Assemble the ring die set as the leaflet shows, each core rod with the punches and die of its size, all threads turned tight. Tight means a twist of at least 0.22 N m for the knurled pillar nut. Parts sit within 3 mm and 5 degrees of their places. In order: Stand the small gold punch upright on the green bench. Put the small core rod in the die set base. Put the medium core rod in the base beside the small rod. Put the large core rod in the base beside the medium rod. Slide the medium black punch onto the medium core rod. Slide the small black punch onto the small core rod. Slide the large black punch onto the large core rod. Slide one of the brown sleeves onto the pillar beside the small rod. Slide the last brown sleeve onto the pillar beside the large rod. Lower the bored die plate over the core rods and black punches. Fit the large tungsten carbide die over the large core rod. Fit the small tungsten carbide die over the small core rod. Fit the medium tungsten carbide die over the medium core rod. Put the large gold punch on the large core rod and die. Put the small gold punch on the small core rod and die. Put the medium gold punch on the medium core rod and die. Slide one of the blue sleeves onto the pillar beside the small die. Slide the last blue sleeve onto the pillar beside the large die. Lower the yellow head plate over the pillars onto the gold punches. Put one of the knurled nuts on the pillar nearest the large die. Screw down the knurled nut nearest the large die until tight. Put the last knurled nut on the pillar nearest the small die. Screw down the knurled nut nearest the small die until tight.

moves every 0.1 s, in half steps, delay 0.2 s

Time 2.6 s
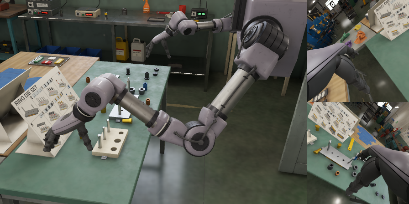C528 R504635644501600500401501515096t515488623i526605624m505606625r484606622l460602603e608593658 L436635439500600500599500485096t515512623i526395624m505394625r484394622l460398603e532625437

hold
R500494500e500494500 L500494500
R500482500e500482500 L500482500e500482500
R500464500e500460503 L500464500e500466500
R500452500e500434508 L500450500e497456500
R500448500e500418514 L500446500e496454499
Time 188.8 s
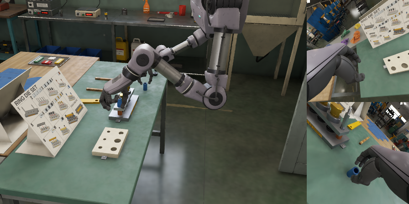C528 R484697689500600500401500489036t515521625i523572625m505573625r489540567l473538560e578609688 L463633498500600500599500510036t515479624i523428625m505428626r489460566l473463559e555627510

Rt500505500i499494500m500495500
Rt500505500i499494500m500495500
Rt500505500i499494500m500495500
Rt500500499i500499499m500495500
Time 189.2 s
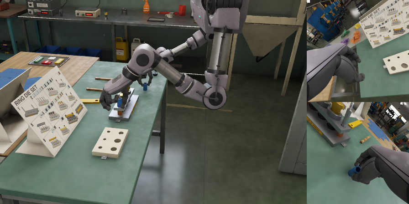C528 R484700689500600500401500489023t515527625i522565626m505566625r489540567l473538560e577611686 L463633498500600500599500510036t515479624i523428625m505428626r489460566l473463559e555627510

Rt501512497i499494498m500496498r500500498l500500499
Rt502523492i499489496m500492496r500500497l500500497
R500494500t502525492i499488497m500492496r500500497
R500486500t502522492r500500497
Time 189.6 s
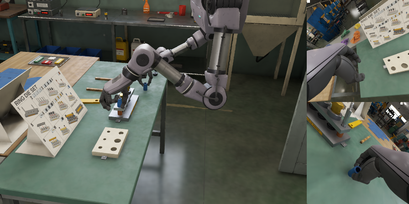C528 R484700689500600500401500489019t515528625i522562625m505563625r489540565l473538559e577611686 L463633498500600500599500510036t515479624i523428625m505428626r489460566l473463559e555627510

R499468499t503521493i499488496m500491496r500500497l500500498
R496450496r500500497l500500498
R488430487t503522492i499487495m500490495r500500497l500500498
R479418473t504525491i499485495m500488495r500501497l500500498
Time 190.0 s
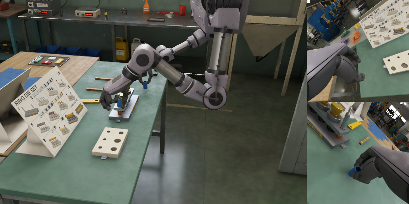C528 R484696689500600500401500489017t514530624i522562626m505563625r489540561l473538556e578609688 L463633498500600500599500510036t515479624i523428625m505428626r489460566l473463559e555627510

R471414456t504528489i499484494m500487494r500501497l500501498
R464416446t504529488l500501498
R459424440r500501498l500501498
R455428433i499483494l500501498
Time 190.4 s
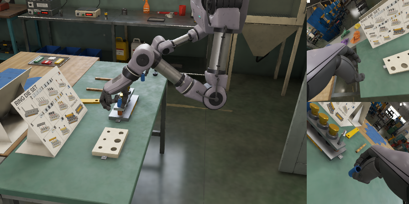C528 R479679682500600500401500489017t515530624i522562626m505563625r488541558l473539553e580604694 L463633498500600500599500510036t515479624i523428625m505428626r489460566l473463559e555627510

R452436427499500501500
R451444425
R450452428
R455464433
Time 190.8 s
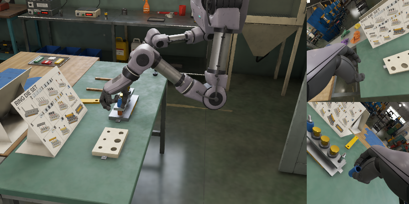C528 R470665668500600500401500489017t515531624i522562626m505563625r488542556l472540551e576611686 L463633498500600500599500510036t515479624i523428625m505428626r489460566l473463559e555627510

R466482447
R475498463
R486504480
hold
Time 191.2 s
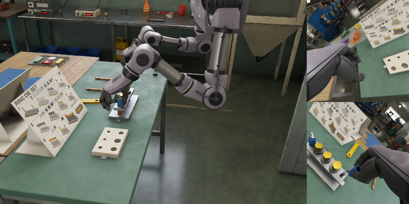C528 R461659655500600500401500489017t515531624i522562626m505563625r488542556l472540551e566624666 L463633498500600500599500510036t515479624i523428625m505428626r489460566l473463559e555627510

hold
hold
hold
hold
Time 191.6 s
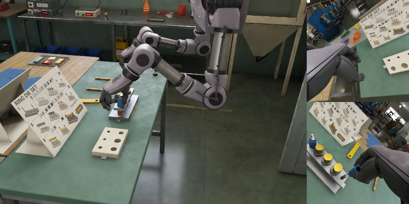C528 R460660654500600500401500489017t515531624i522562626m505563625r488542556l472540551e564626660 L463633498500600500599500510036t515479624i523428625m505428626r489460566l473463559e555627510

hold
hold
R500500503
Rt505528489r500501499l500501500
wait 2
R501504499496500501500
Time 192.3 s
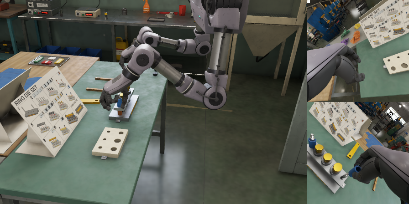C528 R460660654500600500401500489017t515531624i522562626m505563625r488543556l472540551e564625661 L463633498500600500599500510036t515479624i523428625m505428626r489460566l473463559e555627510

R504512499493500504500
R504526499493500504500
R503534497
R499530499
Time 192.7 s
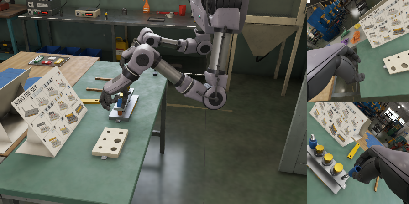C528 R461662654498600497401498489017t515531624i522562626m505563625r488543555l472541551e566625662 L463633498500600500599500510036t515479624i523428625m505428626r489460566l473463559e555627510

R500524500
R500524500
R500530500
R500544500
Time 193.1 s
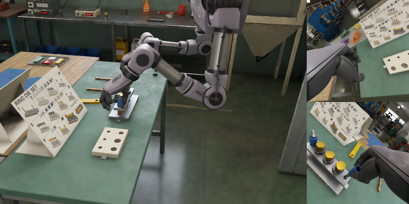C528 R461668654498600495401497489017t515531624i522562626m505563625r488543555l472541551e567625662 L463633498500600500599500510036t515479624i523428625m505428626r489460566l473463559e555627510

R500556500
R500556500
R500544500
R501524501
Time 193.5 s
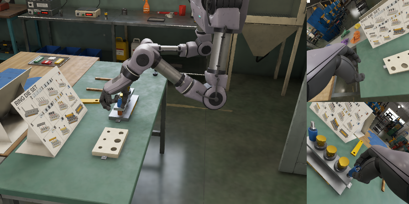C528 R461678654498600495401497489017t516531624i522563626m505563625r488543555l472541551e567625659 L463633498500600500599500510036t515479624i523428625m505428626r489460566l473463559e555627510

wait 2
R500500500
Rt503521493i499486495m500490496
R500498500t501507498i500495499m500497499
R500496500t500499500i500501500m500501500
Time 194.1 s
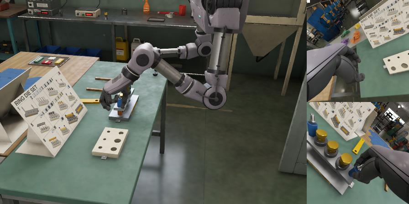C528 R461682654498600495401497489017t516531624i522563626m505563625r488543555l472541551e567626658 L463633498500600500599500510036t515479624i523428625m505428626r489460566l473463559e555627510

R500494500
R500488500i500501500
R500470500t500500499m500500499
R501452501t500498500i500503500m500503500
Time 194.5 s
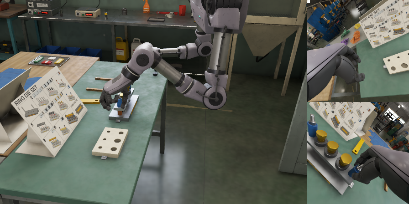C528 R461681654498600495401497489021t515529624i522565626m505565625r488543555l472541551e567626658 L463633498500600500599500510036t515479624i523428625m505428626r489460566l473463559e555627510

R501436501t500494500i501507499m500507500r500499503l500499502
R500426500t500492500i501508499m500508500r500498506l501498505
R499430499t500494500m500505500r500497507l501498506
R500442500t500498500i500502500r500498506l500498505
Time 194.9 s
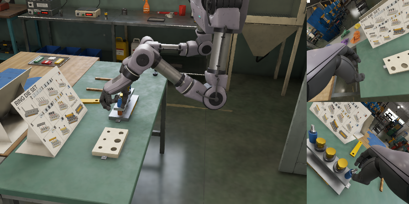C528 R461673654497600496401497489026t515527624i522568626m505568625r488543556l472540551e567625660 L463633498500600500599500510036t515479624i523428625m505428626r489460566l473463559e555627510

R500464500r500499505l500499503
Rr500500503l500500502
R500500500
Rl500500501
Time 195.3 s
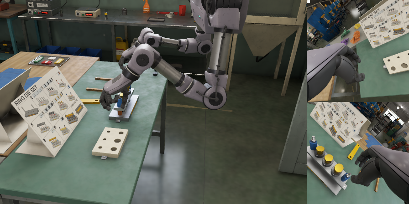C528 R461661654497600496401497489036t515521624i523573625m505573625r489540565l473538558e567624663 L463633498500600500599500510036t515479624i523428625m505428626r489460566l473463559e555627510

hold
Rt500496501i500505501m500502501r500500501
Rt499486502i501513502m500510502r500498513l501498506
Rt500475501i502524501m500522502r500510539l500500526
Rt500472498i502524499m500528500r497546553l496525546
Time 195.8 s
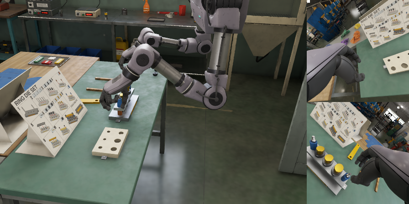C528 R461661654498600495401497489040t515519625i523576626m505574626r489540566l473538560e566624663 L463633498500600500599500510036t515479624i523428625m505428626r489460566l473463559e555627510

Rt500480497m500521499r495564540l489555540
Ri501509497m500513498r495554515l488558517
Rr498523500
Rr499510499l497513495
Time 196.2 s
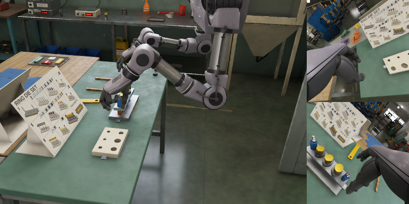C528 R461661654498600495401497489096t515490624i526602626m505603626r485590623l466575611e566624663 L463633498500600500599500510036t515479624i523428625m505428626r489460566l473463559e555627510

hold
Rl499506497
Rl499507497
hold
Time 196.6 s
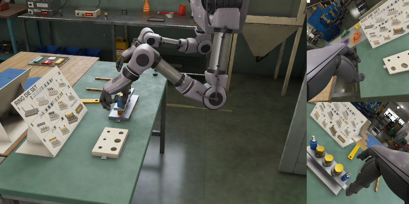C528 R461661654498600496401497489096t515488623i525601626m505606625r484607622l462596606e566624663 L463633498500600500599500510036t515479624i523428625m505428626r489460566l473463559e555627510

B501498503
B504493513
B508485528
B513477544
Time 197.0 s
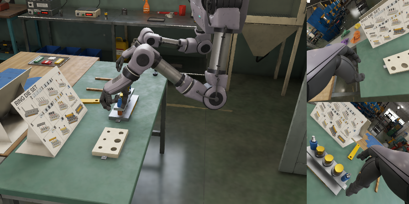C528 R460661653498600495401497488096t515488623i525601626m505606625r484607622l460602603e566624664 L463633498500600500599500511036t515479624i523428625m505428626r489460566l473463559e555627510

B517470556
B520465567
B522462572
B523461576
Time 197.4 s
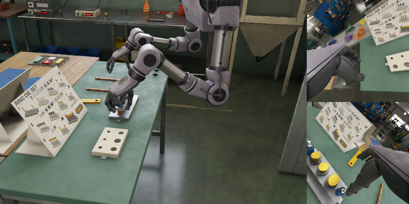C528 R448661649498600495403497477096t515488623i525601626m505606625r484607622l460602603e552624671 L468633495500600500598500522036t515479624i523428625m505428626r489460566l473463559e558627517

B524460577
B523462574
B520466566
B517472556
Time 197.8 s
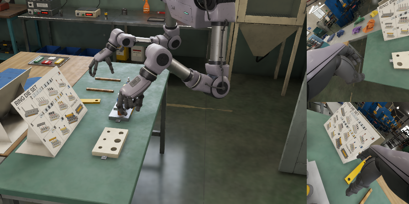C528 R426661638499600495410497457096t515488623i525601626m505606625r484607622l460602603e522624681 L478633492500600500591500542036t515479624i523428625m505428626r489460566l473463559e562626532

B514477546
B509484531
B504492515
hold
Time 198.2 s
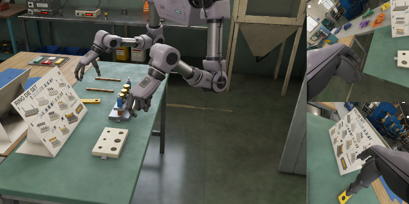C528 R409661624500600495419497441096t515488623i525601626m505606625r484607622l460602603e498624684 L487633490500600500582500558036t515479624i523428625m505428626r489460566l473463559e562627544

hold
hold
hold
hold
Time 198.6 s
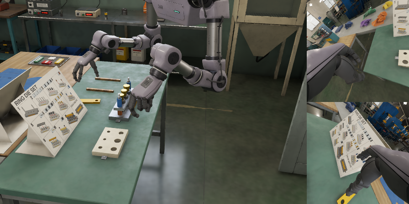C528 R408661623500600495420497440096t515488623i525601626m505606625r484607622l460602603e494624684 L488633490500600500581500559036t515479624i523428625m505428626r489460566l473463559e562627546

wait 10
R497498503500498500500t500503501i500502499r500499500
R483488517500490500500t500509502i500499500m500496500r500496500l501497502
R465480533500480500500t500512502i500496500m500493500r501492500l501495503
R452490546501468499500t500512501i499494499m500490500r501490499l502493504
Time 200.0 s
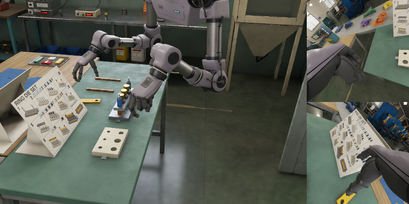C528 R408661623500600495420497440096t515488623i525601626m505606625r484607622l460602603e494624685 L488633490500600500581500559036t515479624i523428625m505428626r489460566l473463559e562627546

R451512547500464497500t500510500i500496499m500489500r501490499l502492504
R452530543499462499500t500508499i500497498m500489500r501490500l502492503
R455542543500462500500t500501499i500496499m500489500r501495500l502491503
R461550537501462499500t500502500i500498500m500495500r500495500l501497501
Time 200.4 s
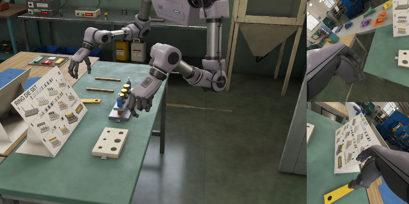C528 R400660631502600496433498425076t515503625i525592627m505596625r485595621l462595607e477614704 L488633490500600500581500559036t515479624i523428625m505428626r489460566l473463559e562627546

R467558532501462499500t500502500i500496500m500497500r500495500l500499500
R471562525501462499500i500496500m500499500l500501499
R477568522500462500500i500497500r500498500l500501499
R483570517500462500500t500501500i500501500
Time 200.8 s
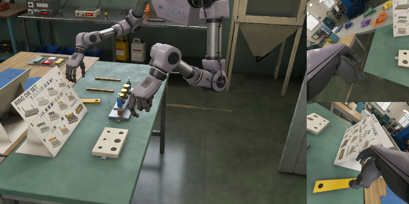C528 R391671640504600497459499409065t515507624i524588626m505586625r486587622l464584611e465607708 L488633490500600500581500559036t515479624i523428625m505428626r489460566l473463559e562627546

R486572514501462499500t500506500i500499500m500498500
R491572508503462500500t500499500m500499500
R494570506503464500500t500499500
R497566503503470500500t500497500
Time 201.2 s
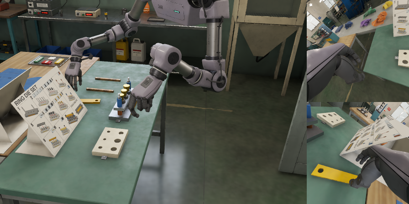C528 R387686643505600498486499401060t515511624i524586626m505585625r486586622l465582611e458612697 L488633490500600500581500559036t515479624i523428625m505428626r489460566l473463559e562627546

R497554500501478499500
R500532500
R501510501
R500502503501500501500
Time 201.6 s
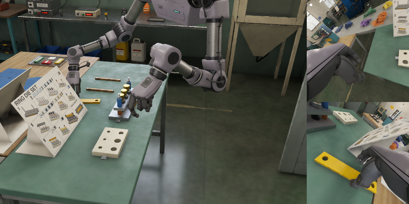C528 R387698643506600500505499400061t515509624i524585626m505585625r486586622l465582611e451615683 L488633490500600500581500559036t515479624i523428625m505428626r489460566l473463559e562627546

hold
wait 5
R501500499
hold
hold
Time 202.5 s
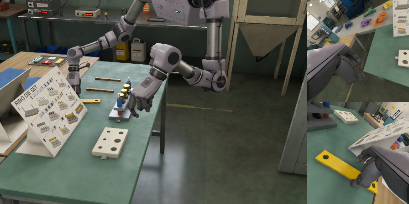C528 R386699644505600500505500400061t515509624i524585626m505585625r486586622l465582611e450615682 L488633490500600500581500559036t515479624i523428625m505428626r489460566l473463559e562627546

hold
R499526499t500502500m500498500r500498500l499505498
R500552497t500505500i500496500m500495500r500495500l500502498
R501552496m500495500
R501534499t500505500i500496500m500495500r500495500l500500499
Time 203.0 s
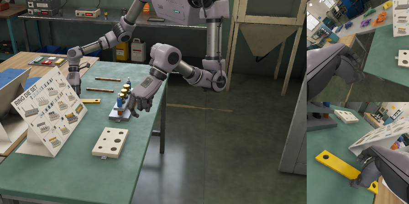C528 R386701644505600500505500400061t515509624i524585626m505585625r486585622l465582611e450615680 L488633490500600500581500559036t515479624i523428625m505428626r489460566l473463559e562627546

R499516501t500504500i500496500m500495500r500495500l501497500
Rt500504500i500495500m500496501r500495500l501495500
R503508503i500495500m500496501r500495500
Rt500504500i500495500m500496501r500495500l501497500
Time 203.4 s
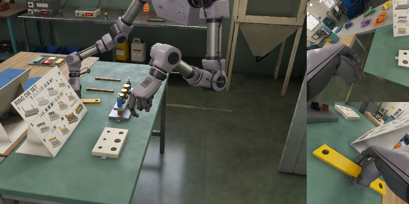C528 R386708643505600499505499400051t515514624i524581626m505578625r486579622l464583610e446615674 L488633490500600500581500559036t515479624i523428625m505428626r489460566l473463559e562627546

Rt500504500i499494500m500496501r500495500l501496500
Rt500505500i499494500m500496501r500495500l501496500
Ri499494500m500495501r500495500l501496500
Rt499500500i499493500r500495500l501496500
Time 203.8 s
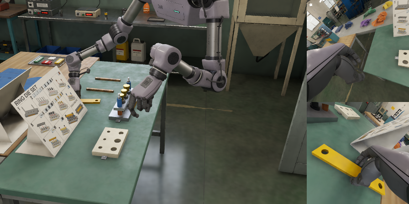C528 R386707642505600499505499400044t515516625i523575626m505576625r487573622l466577610e446615673 L488633490500600500581500559036t515479624i523428625m505428626r489460566l473463559e562627546

Ri499493499m500495500r500495500l501496500
Ri500498499m500495500r500501500l501496500
Rm500495500l501495500
Rl501495500
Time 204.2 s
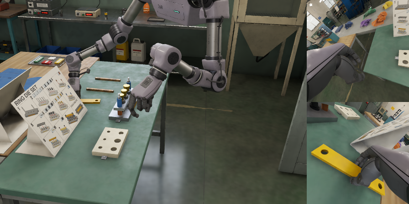C528 R386707642505600499505499400040t515515625i522568626m505573625r487568622l467572610e446615673 L488633489500600500581500559036t515479624i523428625m505428626r489460566l473463559e562627546

Ri500499500m500496501l501495500
Ri500499500m500496501l501495500
R506504506l501494500
R507500507t500516498i500494499m500498500r500498500l500500499
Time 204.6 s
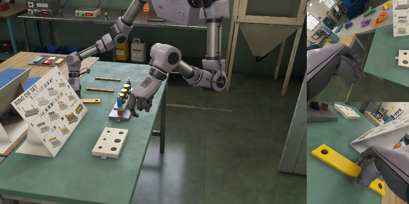C528 R386708642505600500505499400038t515516625i522569625m505569625r487570622l468567610e446615673 L488633490500600500581500559036t515479624i523428625m505428626r489460566l473463559e562627546

R507494507t502529493i499487496m500495498r500497499l500502500
R506488506t504538488i498481494m500492496r500495499
R500478503m500490495r500494498
R494470500t504536488i498478493m500487496l500498500
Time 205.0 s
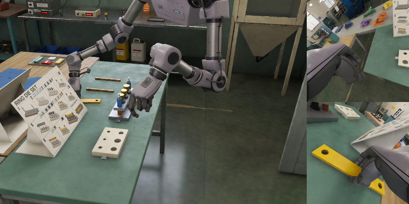C528 R387707643505600500505500400035t514519625i522568626m505569626r487569622l469563609e447616675 L488633490500600500581500559036t515479624i523428625m505428626r489460566l473463559e562627546

R494476500
R497482500t504536488r500496499
hold
hold
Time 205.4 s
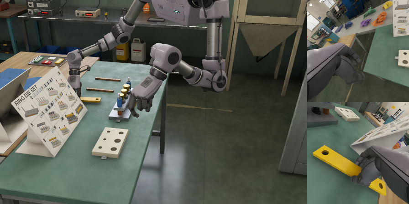C528 R387704643505600500505500400034t515519625i522568626m505569625r487569621l469563609e449616678 L488633490500600500581500559036t515479624i523428625m505428626r489460566l473463559e562627546

hold
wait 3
R497496500
hold
hold
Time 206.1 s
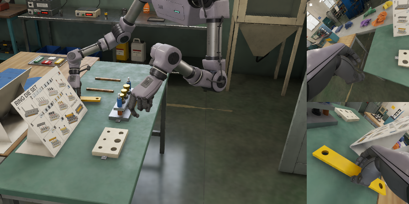C528 R387703643505600500505500400034t515519625i522568626m505568626r487569621l469562609e449616679 L488633490500600500581500559036t515479624i523428625m505428626r489460566l473463559e562627546

R497494500
hold
Rt505537487m500488495
R496480501500502500500
R496452501500508500500
R494424500500518500500
R496402499500528500500
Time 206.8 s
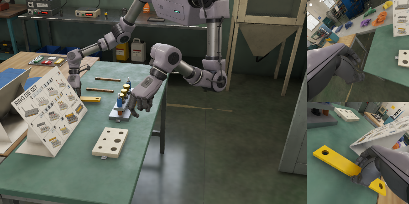C528 R387703643505600500505500400034t515519625i522568626m505568626r487569621l469562609e449616679 L488633490500600500581500559036t515479624i523428625m505428626r489460566l473463559e562627546

R496390493500534500500
R495384489499536499500
R495382483497536500500
R495384480497536500500
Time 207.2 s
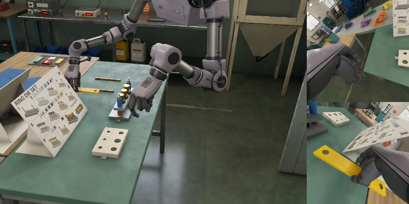C528 R386685643505600500487501401034t516519625i522568626m505568626r487568621l469562609e456612695 L488633490500600500581500559036t515479624i523428625m505428626r489460566l473463559e562627546

R495386477499538499500
R493390473499538499500
R492392469499536499500
R491394464497536500500
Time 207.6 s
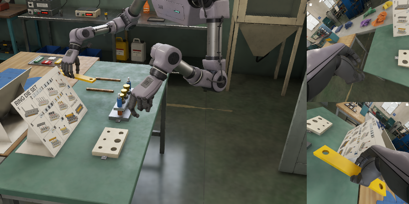C528 R386664640505600498465500406034t516519625i522568626m505568626r487568621l469562609e457603708 L488633490500600500581500559036t515479624i523428625m505428626r489460566l473463559e562627546

R488406462497532500500
R488424462499524499500
R491452470499512499500
R493476484
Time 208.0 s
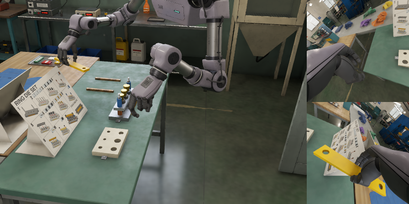C528 R384641632505600496440500420034t516519625i522568626m505568626r487568621l469562609e454599711 L488633490500600500581500559036t515479624i523428625m505428626r489460566l473463559e562627546

hold
hold
hold
B498502498
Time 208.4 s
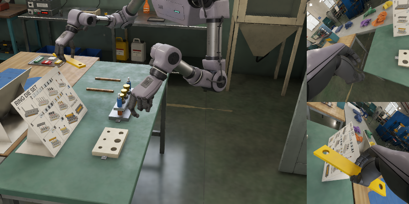C528 R383636628505600496436500423034t516519625i522568626m505568626r487568621l469562609e452602707 L488633490500600500581500559036t515479624i523428625m505428626r489460566l473463559e562627546

B493508494
B485517489
R504496499 B476526484
B468535478
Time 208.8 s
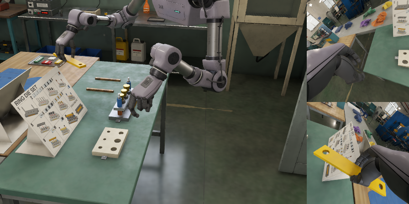C528 R384635629505600495435500424034t516519625i522568626m505568626r487568621l469562609e454602707 L488633490500600500581500558036t515479624i523428625m505428626r489460566l473463559e563627546

B463541473
Rt503536487i498478492m500487494r500497500 B460546470
B456550467
B454553466
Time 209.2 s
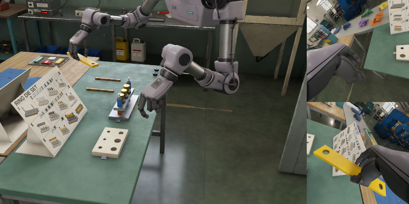C528 R403636634505600495431500428034t516519625i522568626m505568626r487568621l469562609e477602708 L498633489501600500584499554036t515479624i523428625m505428626r489460566l473463559e576627540

B455552466
B458548469
B459546470
B464540474
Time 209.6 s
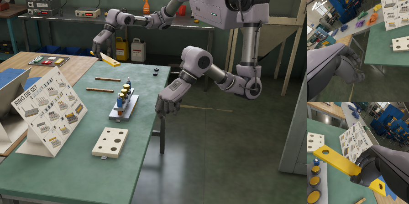C528 R433636639505600495424500435034t516519624i522568626m505568625r487568622l469562609e513602706 L514633485501600500589499545036t515479624i523428625m505428626r489460566l473463559e595627529

B470534477
B478525483
B485517489
B493507495
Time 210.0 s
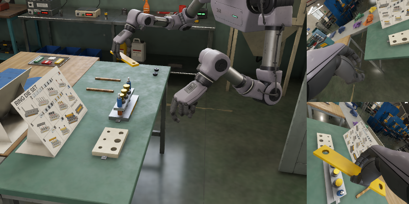C528 R457636641504600494419500441034t516519624i522568626m505568625r487568622l469562609e542602702 L526633482501600500592499538036t515479624i523428625m505428626r489460566l473463559e611627519

hold
hold
hold
hold
